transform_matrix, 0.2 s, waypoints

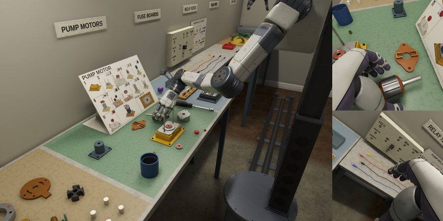R 306 -470 494, 0 0 -100, 100 0 0, 96, tips 15 -12 123, 21 106 124, 4 106 125, -13 107 122, -28 104 102. L 557 356 42, 46 12 -88, 24 -97 0, 66, tips 15 -6 124, 21 -87 126, 4 -88 125, -12 -88 122, -27 -90 109. Camera 5 1210 608, 44 -76 -48, -86 -51 0
right matrix: 0.000 1.000 0.000 0.306 1.000 0.000 0.000 -0.470 0.000 0.000 -1.000 0.494; gripper: 0.096; thumb: 0.015 -0.012 0.123; index: 0.021 0.106 0.124; middle: 0.004 0.106 0.125; ring: -0.013 0.107 0.122; little: -0.028 0.104 0.102
left matrix: 0.856 0.243 0.455 0.557 0.214 -0.970 0.116 0.356 0.470 -0.002 -0.883 0.042; gripper: 0.066; thumb: 0.015 -0.006 0.124; index: 0.021 -0.087 0.126; middle: 0.004 -0.088 0.125; ring: -0.012 -0.088 0.122; little: -0.027 -0.090 0.109

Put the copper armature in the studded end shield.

right matrix: 0.001 1.000 0.000 0.305 1.000 -0.001 0.000 -0.470 0.000 0.000 -1.000 0.494
left matrix: 0.856 0.242 0.458 0.560 0.212 -0.970 0.116 0.358 0.472 -0.002 -0.881 0.028; index: 0.021 -0.088 0.126; middle: 0.004 -0.088 0.126
